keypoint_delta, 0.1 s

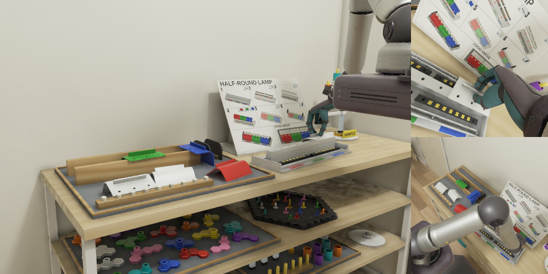R 431 295 1415, -1 100 -3, -62 1 79, 15, tips 15 31 124, 23 62 125, 7 61 125, -10 40 66, -22 40 58. Base. Camera 369, 0 22 98, 100 -1 0

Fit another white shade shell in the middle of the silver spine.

R499498499502500497497500504t500499500i500500500m500500500r500500501l501500501 B500500500
